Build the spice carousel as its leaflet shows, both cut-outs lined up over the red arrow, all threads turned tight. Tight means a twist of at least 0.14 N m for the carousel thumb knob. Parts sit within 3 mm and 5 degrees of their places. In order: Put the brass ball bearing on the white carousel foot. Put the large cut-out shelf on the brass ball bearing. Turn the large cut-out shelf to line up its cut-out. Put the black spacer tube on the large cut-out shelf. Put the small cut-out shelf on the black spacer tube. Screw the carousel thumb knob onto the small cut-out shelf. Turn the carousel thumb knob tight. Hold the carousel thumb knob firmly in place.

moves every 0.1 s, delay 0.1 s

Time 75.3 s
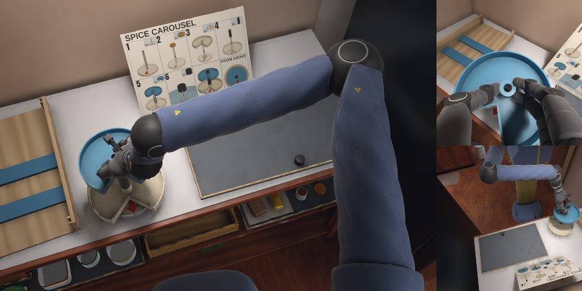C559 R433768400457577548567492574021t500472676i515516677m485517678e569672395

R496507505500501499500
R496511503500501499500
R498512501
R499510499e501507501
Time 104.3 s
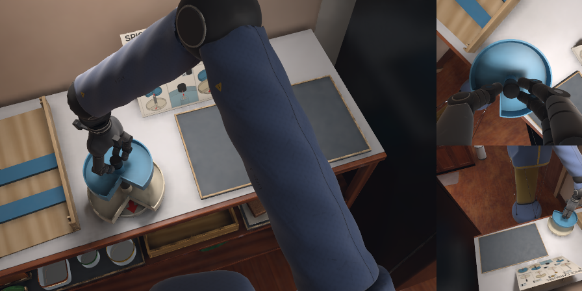C559 R430774401500600500545500589027t500478677i515527678m485527679e503610364

Rt500502499i500497500m500496499
Rt500506498i500492499m500492498
Rt500510496i500489498m500489497
Ri500490497
R499499498500504500500t500512496i500490497m500489497e506508508
R499499499500515500500e514515516
R499498499500529500500
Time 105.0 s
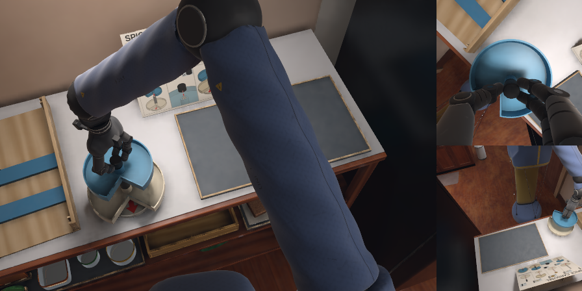C559 R430774401500600500549499587023t500479676i515524678m485525678e506612366

R499498500500543500500
R499498500500552500500e516521519
R499498500500555500500
R499498501500556500500
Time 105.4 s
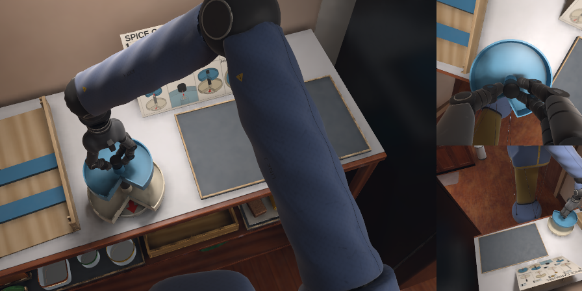C559 R430775402500600500587500550023t500478677i515524678m485524678e512617372

R500498501500556500500e516524517
R500498500500555500500
R501498500500555499500
R501498500500556499500
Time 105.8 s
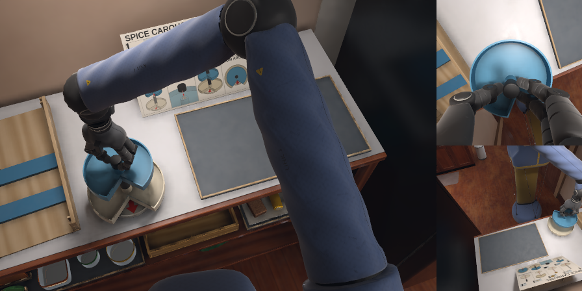C559 R430775403499600500593501463023t500478677i515524678m485524678e521629381

R501498500500555500500e512525513
R501498499500553500500
R501497499500553500500
R501498499500553499500e510525510
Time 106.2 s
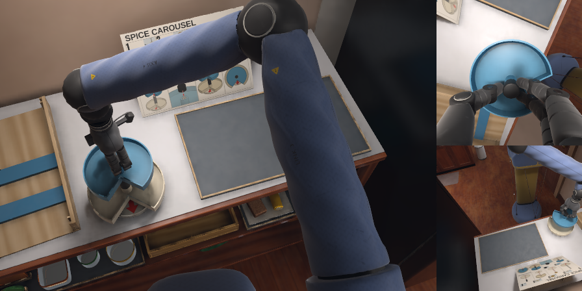C559 R431775403499600500539500408023t500478677i515523678m485524678e527638386

R501497498500553499500
R501497498500553500500e506521507
R501498498500552500500
R501497497500551500500
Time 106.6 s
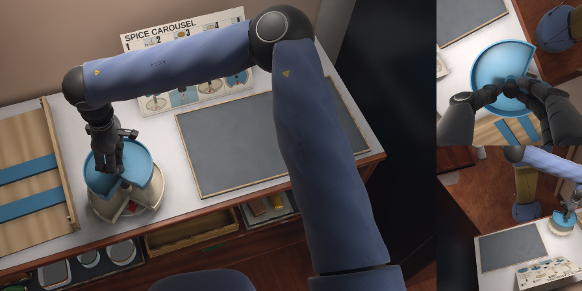C559 R431775403500600501463500407023t500478677i515524678m485524679e531647389

R500497497499552500500e506522506
R500497497499551500500
R500497497500551500500
R499497497500550500500e504519504
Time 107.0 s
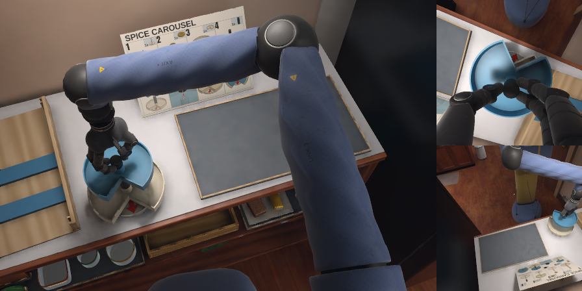C559 R432775402500600500414500448023t500478677i515523678m485524679e534654391

R499497497500550500500
R498497497500551500500
R498497497500551500500e499518502
R498497498500550500500
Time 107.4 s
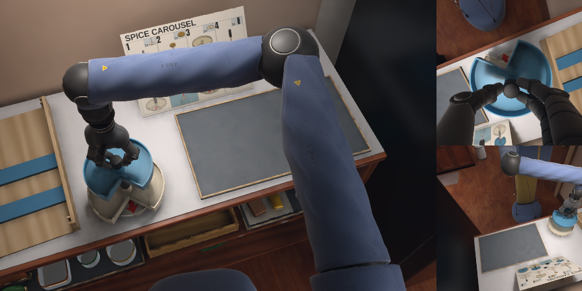C559 R432775402500600500404500529023t500478677i515523678m485524679e536663393

R497497498500550500500
R497497499500550500500t500512495i500492498e499514501
R497497499500536500500
R498497499500517500500
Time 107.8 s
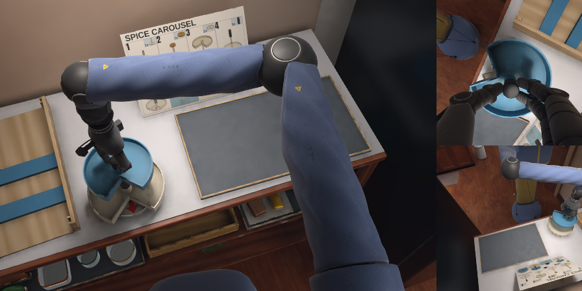C559 R431775401500600500446500584023t500477677i515523678m485524678e536669393

hold
hold
R499497499500498500500t500512495i500494498m500492497e501496500
R499497498500495500500t500505498i500497499m500496499e499488499
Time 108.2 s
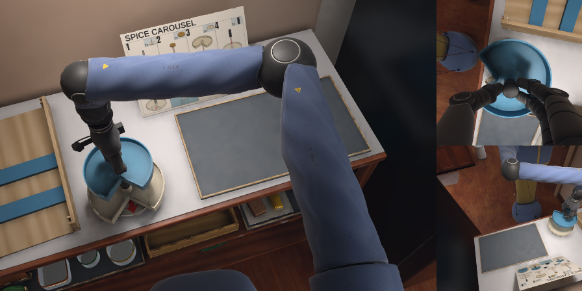C559 R431775401500600500453500588023t500477677i515523678m485524678e536669393

R500497498501486500500t500499500i500501500m500501500e497484498
R500497499501475500500t500498500i500502500m500502500
R500497499500463500500t500497500i500503500m500503500
R501498500500454500500t500496500i500503500m500504500
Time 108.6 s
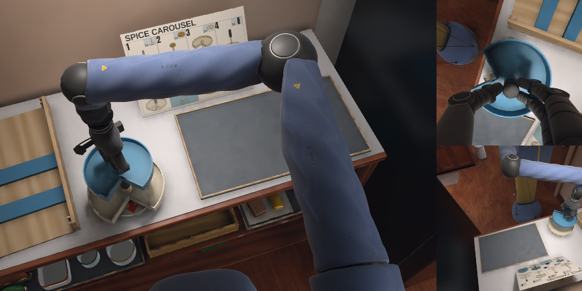C559 R431775401500600501432500573027t500475677i515525678m485525679e535663393

R501500500500450500500t500494500i500504500m500505500
R501500501500450500500m500502500e495484497
R500499500500450500500t500498500
R499498500500449500500
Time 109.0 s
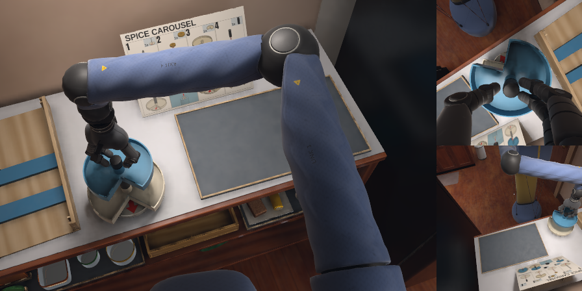C559 R432775402500600500401500510037t500469677i515529678m485529679e534656391

R499499500500449500500
R499499500500449500500e492483495
R498499500501449500500
R498498500501449500500
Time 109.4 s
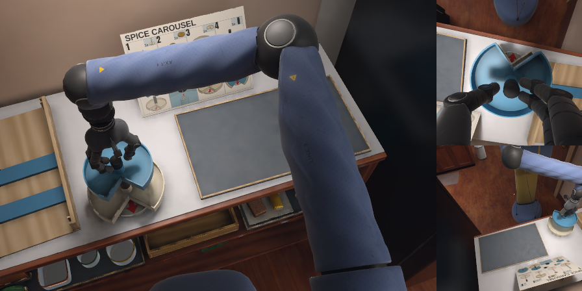C559 R432775403500600500420500440037t500470677i515529678m485529679e532648389

R498499500500448500500e490481493
R498499500500448500500
R497499499500447500500
R497499499500447500500e487481491
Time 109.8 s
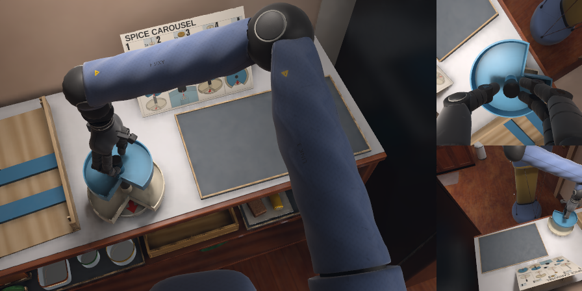C559 R431775403500600500483500401037t500470677i515529678m485529679e527640386

R497499499500447500500
R498499498501446500500e484478488
R498499497500446501500
R497498498500445501500
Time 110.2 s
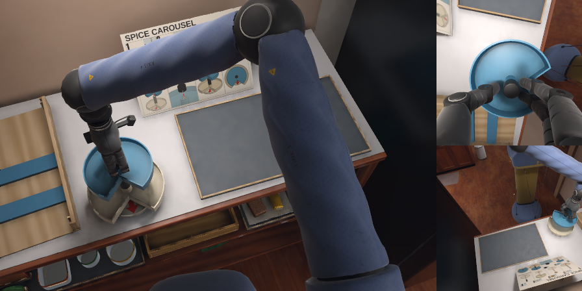C559 R431775403501600500557500418037t500470677i515529678m485529679e522630381

R498499498500445500500e483480486
R499499497500445500500
R499499496500445500500
R499499496500445500500e481481483
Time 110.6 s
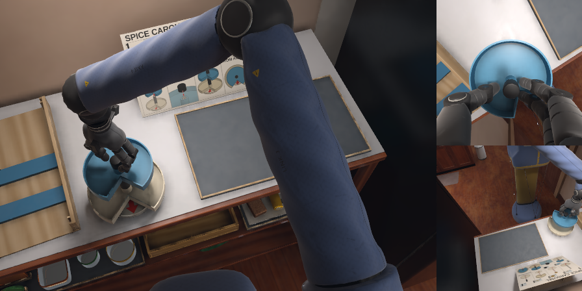C559 R430775403500600500597500474037t500470677i515529678m485529679e516623376

R499499496500445501500e480481482
R500498497500444501500
R501499497500444500500
R501499497500445500500
